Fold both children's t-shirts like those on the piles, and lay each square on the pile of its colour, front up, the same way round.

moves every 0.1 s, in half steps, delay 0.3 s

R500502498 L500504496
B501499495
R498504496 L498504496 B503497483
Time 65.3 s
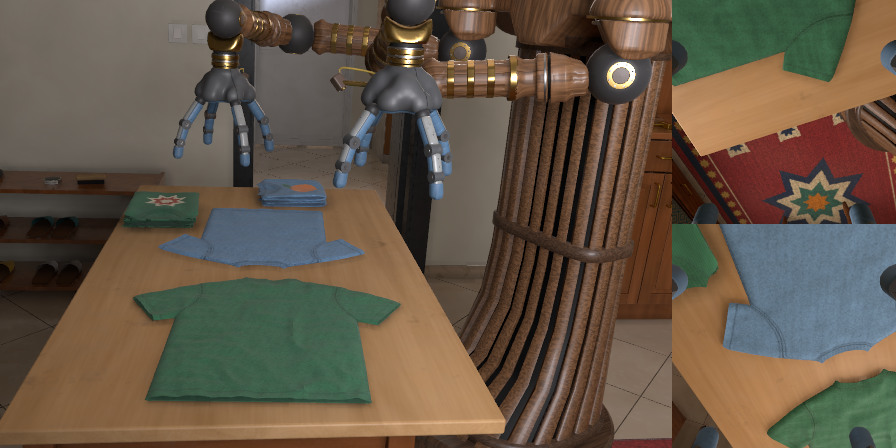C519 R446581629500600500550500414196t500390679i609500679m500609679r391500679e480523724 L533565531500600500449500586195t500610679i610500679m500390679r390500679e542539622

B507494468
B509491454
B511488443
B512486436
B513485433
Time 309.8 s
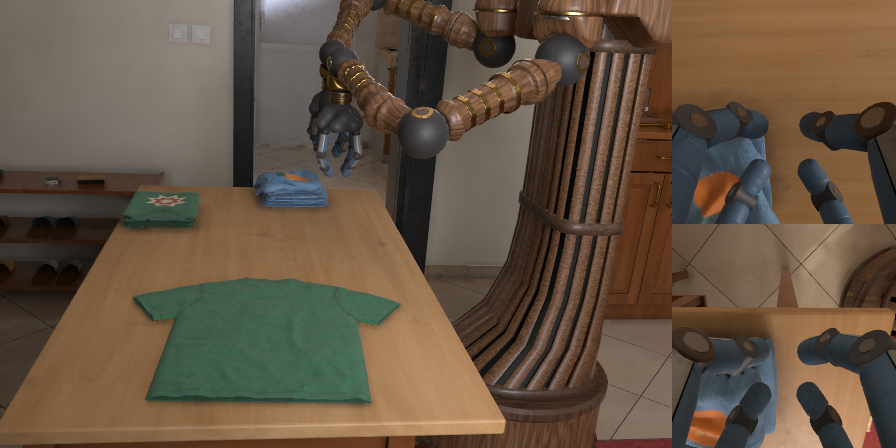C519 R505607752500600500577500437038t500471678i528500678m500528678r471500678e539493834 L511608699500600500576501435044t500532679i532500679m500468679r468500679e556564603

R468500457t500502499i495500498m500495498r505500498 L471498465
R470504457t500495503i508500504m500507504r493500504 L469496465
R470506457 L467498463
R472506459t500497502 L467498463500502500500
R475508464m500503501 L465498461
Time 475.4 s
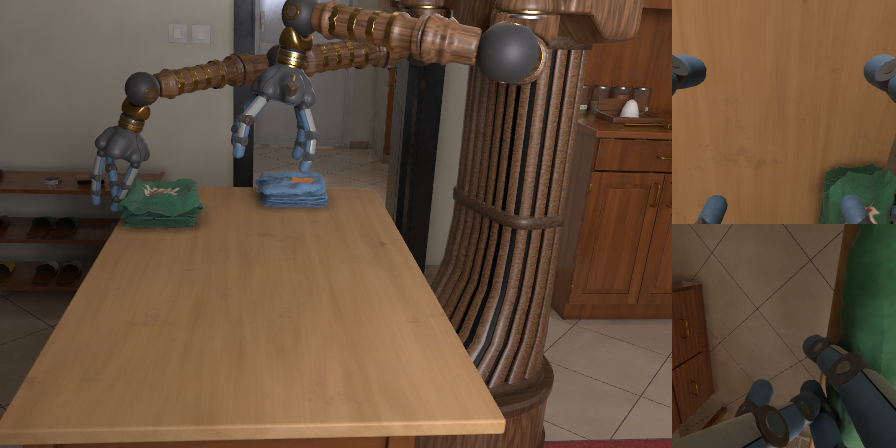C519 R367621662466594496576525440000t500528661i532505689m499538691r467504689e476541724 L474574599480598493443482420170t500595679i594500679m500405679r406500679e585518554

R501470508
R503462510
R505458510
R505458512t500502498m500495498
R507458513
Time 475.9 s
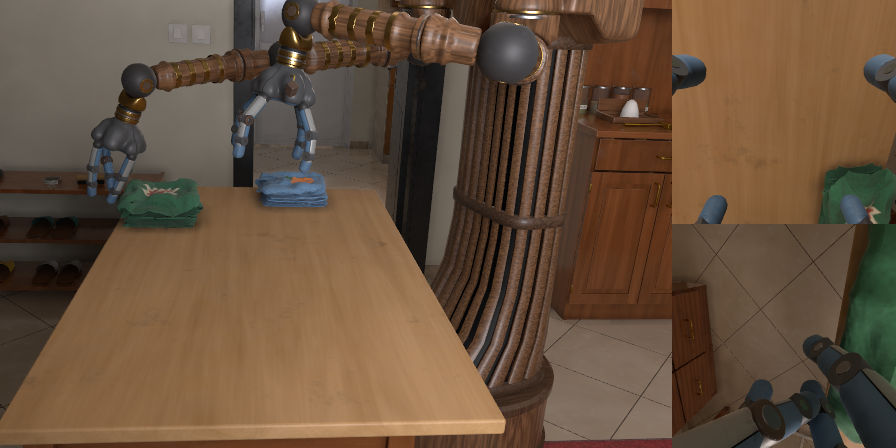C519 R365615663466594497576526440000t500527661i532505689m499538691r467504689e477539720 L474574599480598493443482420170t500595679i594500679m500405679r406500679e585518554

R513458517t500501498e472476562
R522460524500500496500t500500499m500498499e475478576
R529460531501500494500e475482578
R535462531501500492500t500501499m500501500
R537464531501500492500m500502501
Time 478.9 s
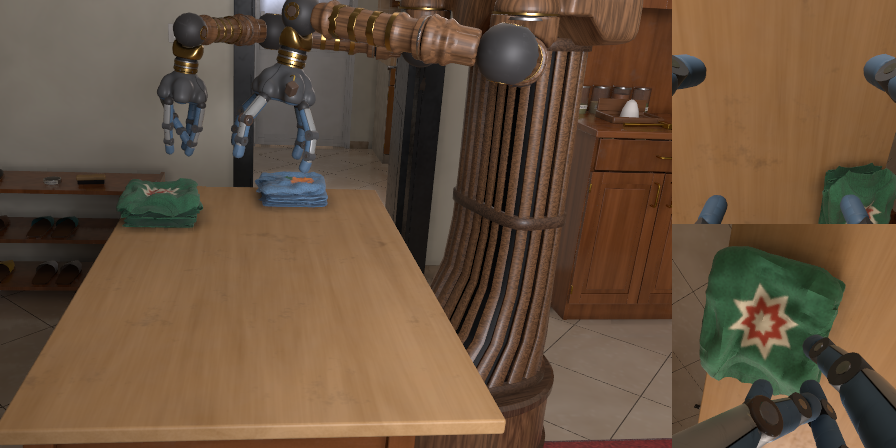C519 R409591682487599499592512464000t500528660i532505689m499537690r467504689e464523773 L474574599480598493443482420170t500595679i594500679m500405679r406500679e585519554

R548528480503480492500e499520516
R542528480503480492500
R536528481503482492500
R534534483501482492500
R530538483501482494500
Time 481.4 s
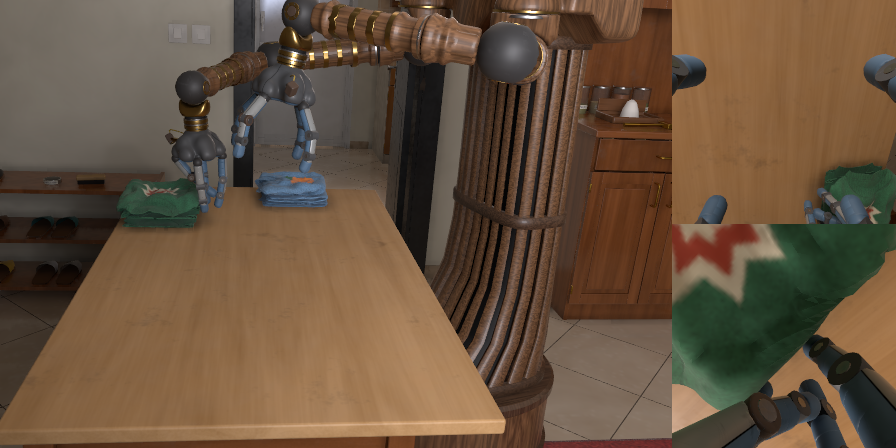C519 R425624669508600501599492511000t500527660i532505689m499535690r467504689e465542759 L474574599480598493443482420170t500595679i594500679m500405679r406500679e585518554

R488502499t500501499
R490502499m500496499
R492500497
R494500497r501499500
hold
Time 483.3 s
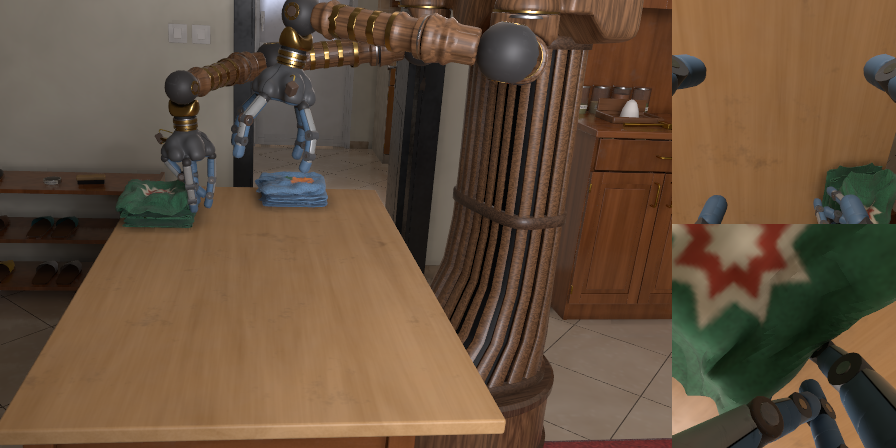C519 R420624668507600501599493511000t500528660i532505689m499536690r468504689e466542755 L474574599480598493443482420170t500595679i594500679m500405679r406500679e585518554

R524498500r501500499
R522496500r498501500
R520490502500500500500r499501500
R520480504
R520468506500502502500
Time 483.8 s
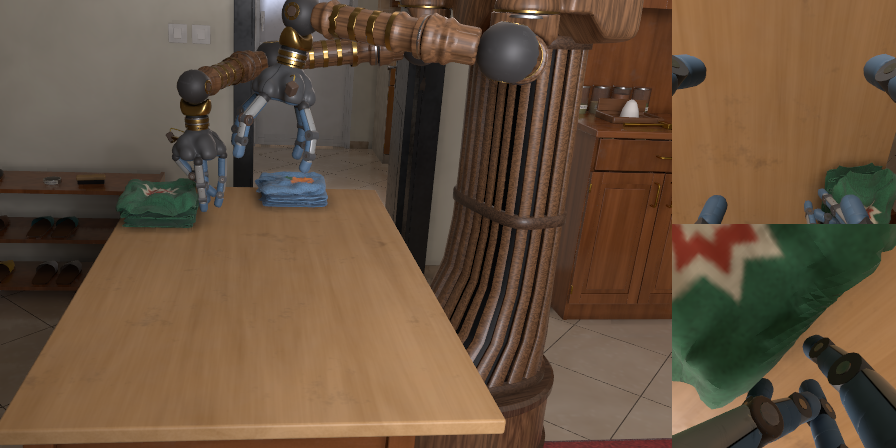C519 R426623669506600501599494511000t500528660i532505689m499536690r469503690e465542759 L474574599480598493443482420170t500595679i594500679m500405679r406500679e585518554

R517460508500504504500e494478544
R515454509502504504500
R513452511502504502500
R513452517500506502500
R512454525500506504500t500500499m500497499
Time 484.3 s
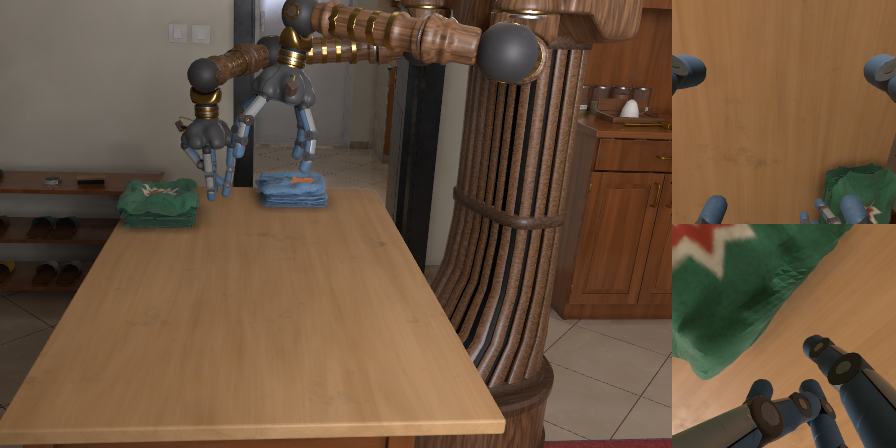C519 R431615671504600500600496509000t500528660i532505689m499536690r467504690e464538764 L474574599480598493443482420170t500595679i594500679m500405679r406500679e585518554

R509450537500506504500
R508446547500508504500t500504496e501472576
R507446555502510504500t500505496m500499500e505470583
R505448559502510502500e508478585
R503452558500510502500t500500499e512480589
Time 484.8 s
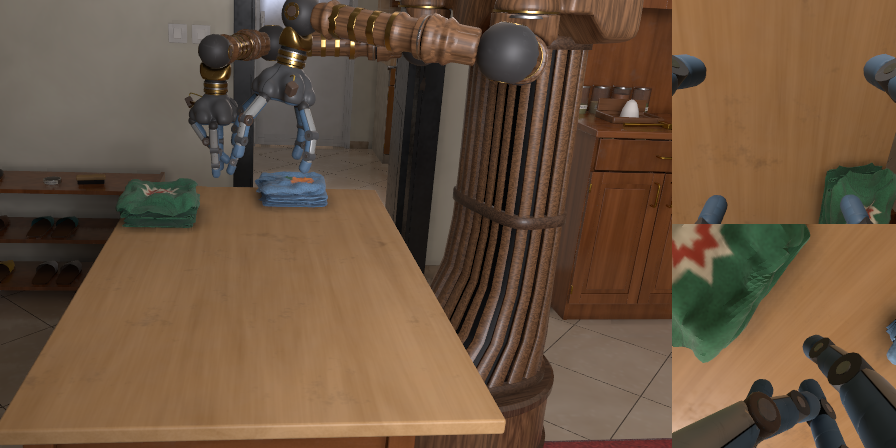C519 R433601679500600500600500503000t500527660i532505689m499535690r467504690e464531773 L474574599480598493443482420170t500595679i594500679m500405679r406500679e585518554

R501458560500510504500m500498499
R499460560500510502500
R497462560500510502500
R496466562502508502500t500501499m500498500e521490580
R496468562502508502500t500502500e525486583
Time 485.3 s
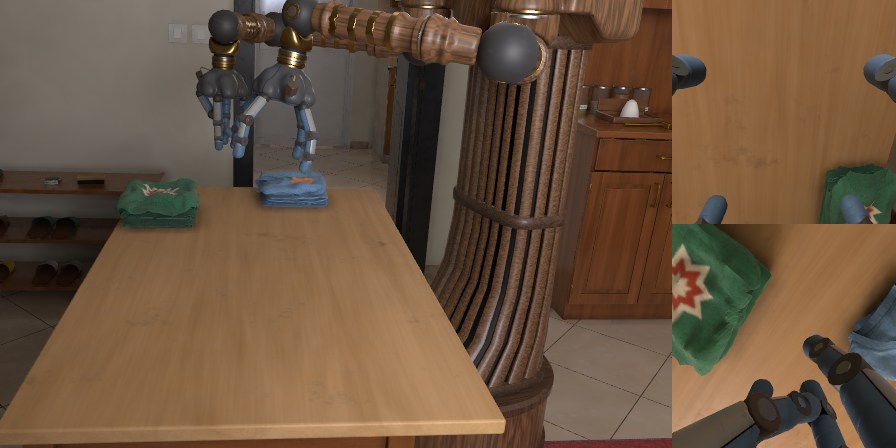C519 R433587696495600499600505493000t500528659i532505689m499536690r467504690e465522790 L474574599480598493443482420170t500595679i594500679m500405679r406500679e585518554

R496470566500510504500t500502499e529488585
R496470570500510504500t500501500
R496472572500508502500t500502499
R496474572500508502500t500501499
R495478576500510502500t500502498e541504586
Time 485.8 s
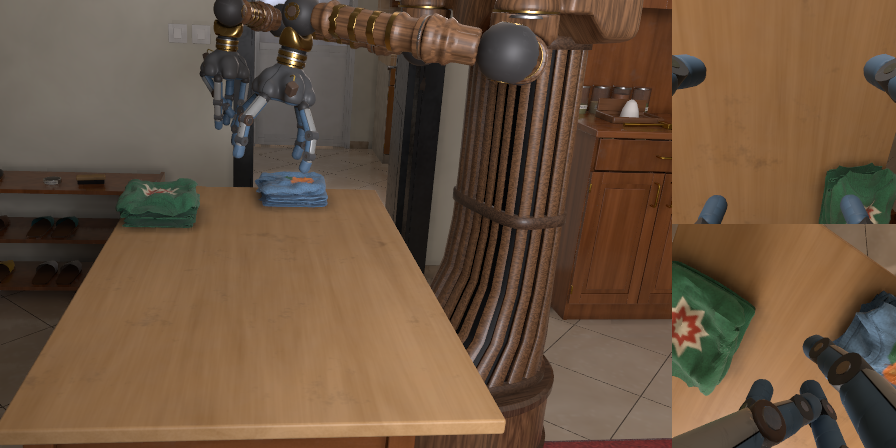C519 R431578714492600499598508484000t500529660i532505689m499537690r467504690e470516807 L474574599480598493443482420170t500595679i594500679m500405679r406500679e585518554

R496480572500508502500t500499501e543500582
R498490544502504502500t500501499
R501498512502502500500
hold
hold
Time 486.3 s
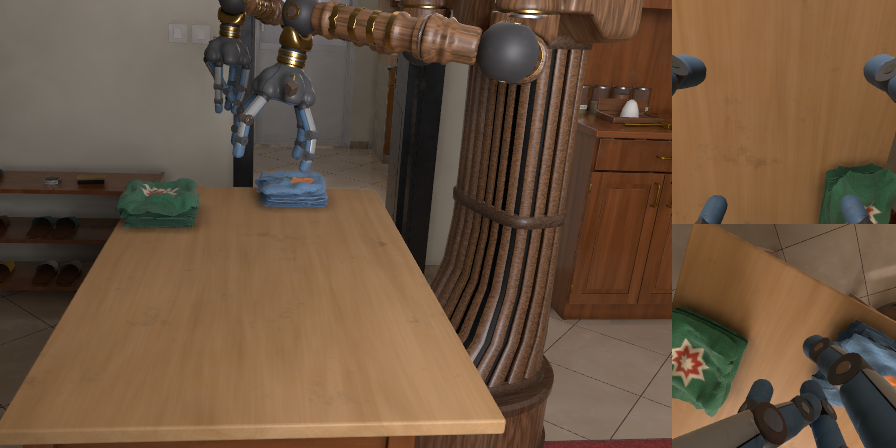C519 R429571735489599498597510477000t500528660i532505689m499537690r467504690e478513825 L474574599480598493443482420170t500595679i594500679m500405679r406500679e585518554

hold
hold
Rt500495504i504500501m500502500r496500500
Rt500465522i524499502m500521501r477499502
R502500496t500427531i549497499m501542499r455498500
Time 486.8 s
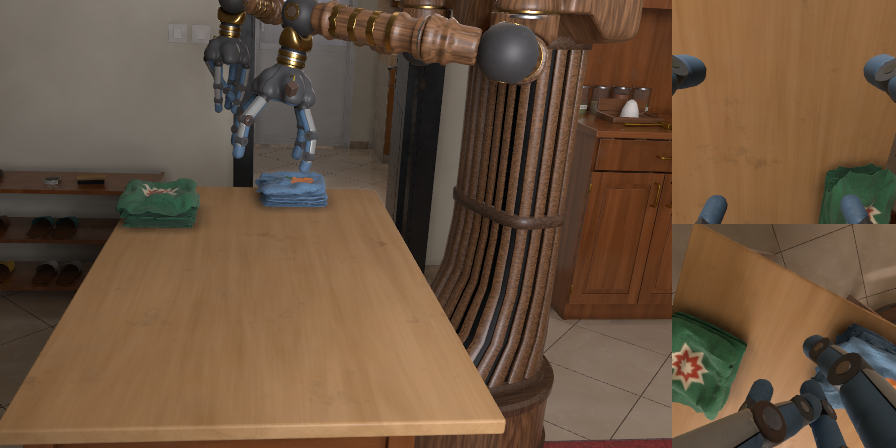C519 R429571735490599499597510476000t500529660i532505689m499537690r467504690e478513826 L474574599480598493443482420170t500595679i594500679m500405679r406500679e585518554

Rt500397521i559495494m501563491r434497491
Rt500400499i551496490m501547491r451497491
Ri536498489m500535489r463498489
Rm500517493r482499493
Rt500489495
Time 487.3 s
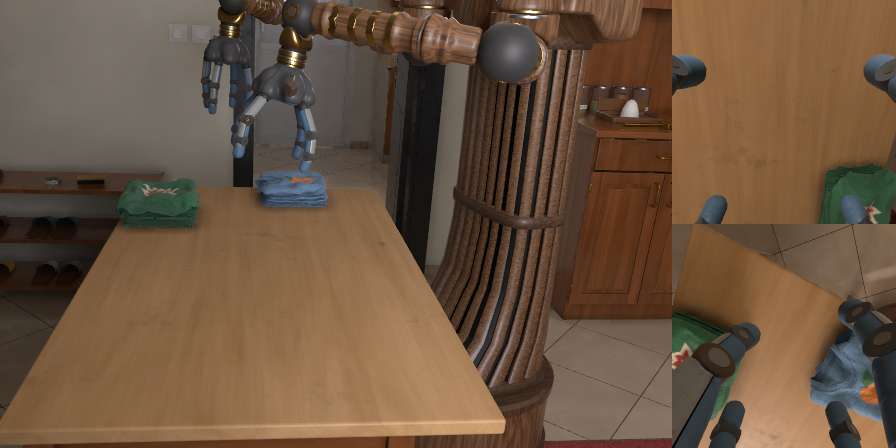C519 R429571735490599499597510476127t500439692i582501689m500585688r416501688e478513826 L474574599480598493443482420170t500595679i594500679m500405679r406500679e585518554

hold
hold
hold
hold
hold
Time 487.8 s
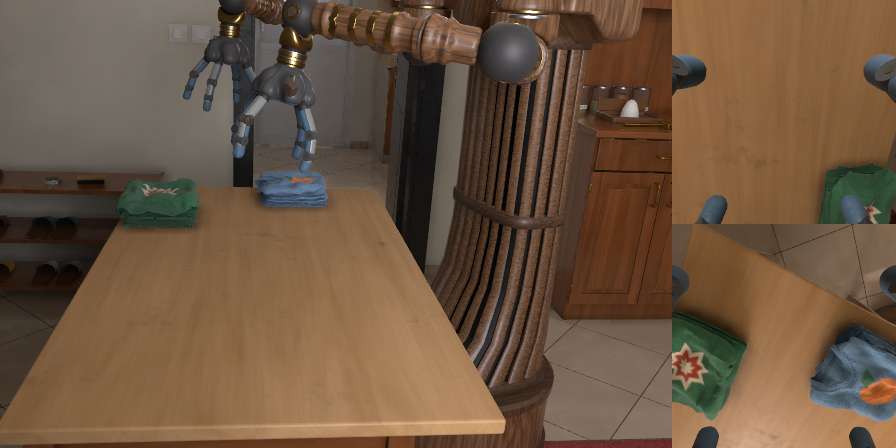C519 R429571735489599499597510476196t500391679i609500679m500610679r391500679e478513826 L474574599480598493443482420170t500595679i594500679m500405679r406500679e585518554

hold
hold
hold
hold
hold
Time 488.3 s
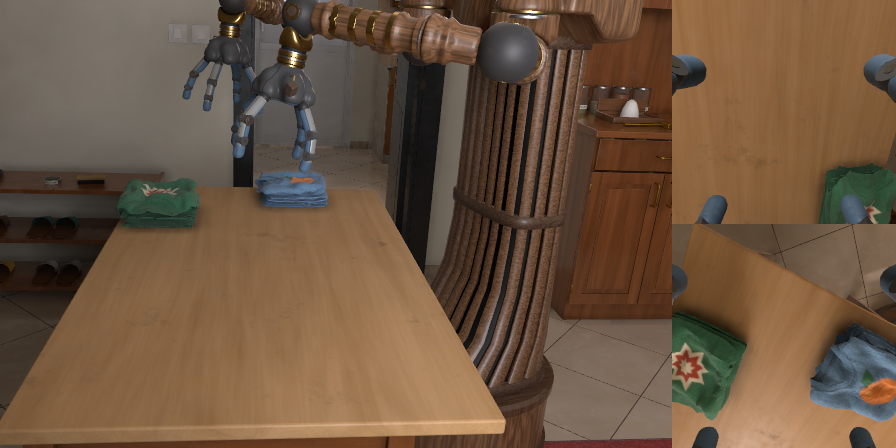C519 R429571735489599499597510476196t500390679i609500679m500610679r390500679e478513826 L474574599480598493443482420170t500595679i594500679m500405679r406500679e585518554

hold
hold
hold
hold
hold
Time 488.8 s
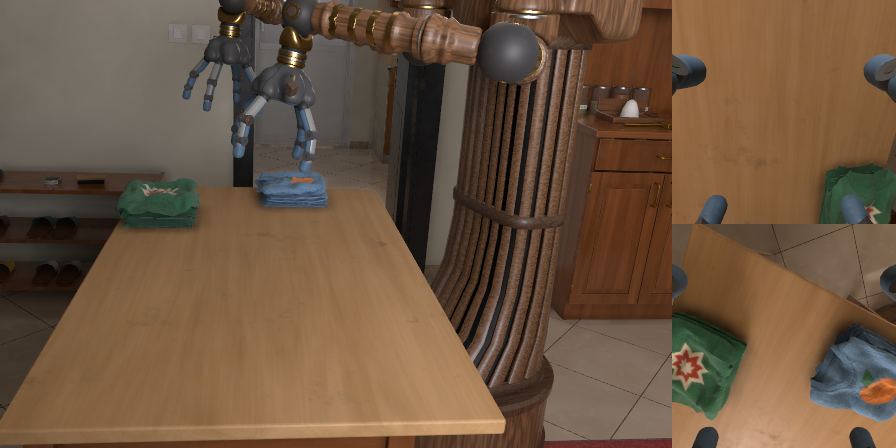C519 R429571735489599499597510476196t500390679i609500679m500610679r390500679e478513826 L474574599480598493443482420170t500595679i594500679m500405679r406500679e585518554

done
